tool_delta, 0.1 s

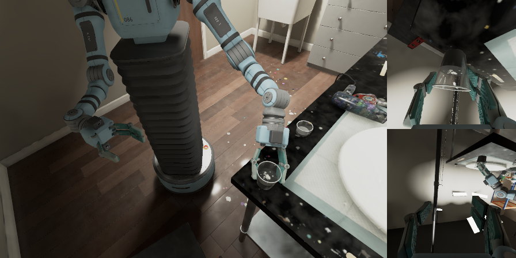R -228 404 324, 86 0 -52, 51 12 85, 85. L 165 550 291, -18 66 -73, 98 13 -12, 64. Camera 637, -8 74 67, 99 11 0

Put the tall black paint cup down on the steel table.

R500500499500500500500 L518503515498500500498
